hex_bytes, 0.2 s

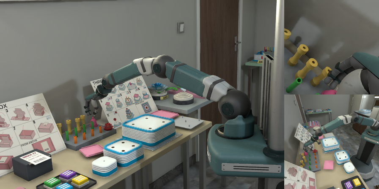R -292 532 1696, -10 99 10, -74 -14 65, 21, tips 15 29 124, 24 65 126, 7 65 126. Base. Camera 1413, -1 25 97, 100 5 0

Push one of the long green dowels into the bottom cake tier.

7E87F78908037FB81DC73800800800800800800800800800800800800
